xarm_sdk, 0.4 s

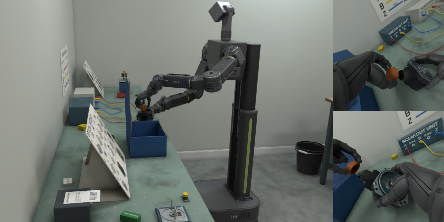R 572 113 68, 29 90 -33, 95 -30 3, 81, tips 11 -6 104, 17 91 102, 3 86 106, -11 90 101, -24 93 82. L 595 185 152, -5 -25 -97, -97 25 -2, 36, tips 13 -15 105, 19 -66 105, 5 -62 105, -9 -35 49, -18 -35 45. Base. Camera 833 2098 655, -19 -95 -26, -98 19 2
right.set_servo_cartesian([572.1, 113.2, 67.8, 174.0, -70.6, 78.5])
right.set_gripper_position(850)
right.move_thumb(11.3, -5.6, 103.8)
right.move_index(17.3, 90.6, 101.6)
right.move_middle(2.8, 85.9, 106.4)
right.move_ring(-10.8, 89.6, 101.2)
right.move_little(-23.7, 93.3, 82.0)
left.set_servo_cartesian([594.6, 185.2, 151.7, -179.0, -14.6, -104.9])
left.set_gripper_position(378)
left.move_thumb(13.3, -15.5, 104.7)
left.move_index(19.2, -65.6, 105.1)
left.move_middle(5.1, -62.4, 105.4)
left.move_ring(-8.7, -35.1, 49.5)
left.move_little(-18.1, -34.6, 44.8)
base.move(0.0, 0.0, 0.0)

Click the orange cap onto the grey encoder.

right.set_servo_cartesian([572.0, 112.4, 66.3, 174.0, -70.5, 78.3])
right.set_gripper_position(702)
right.move_thumb(8.0, 19.0, 104.7)
right.move_index(18.0, 78.4, 105.3)
right.move_middle(3.8, 68.7, 105.9)
right.move_ring(-9.7, 80.5, 103.2)
right.move_little(-21.9, 90.8, 83.4)
left.set_servo_cartesian([591.7, 179.6, 142.0, -179.1, -14.7, -104.7])
left.set_gripper_position(225)
left.move_thumb(13.7, -20.8, 103.2)
left.move_index(19.2, -65.8, 105.1)
left.move_middle(5.1, -56.8, 103.7)
left.move_ring(-8.5, -34.9, 49.8)
left.move_little(-17.6, -34.5, 44.6)
